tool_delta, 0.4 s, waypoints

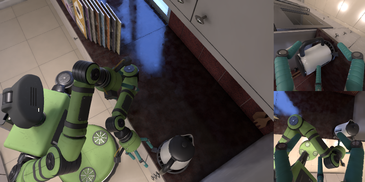R -45 711 356, 44 87 22, 86 -34 -38, 102. L 36 967 125, 54 68 -49, -80 60 -4, 102. Camera 1156, 0 90 43, 100 0 0

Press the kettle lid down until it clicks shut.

done
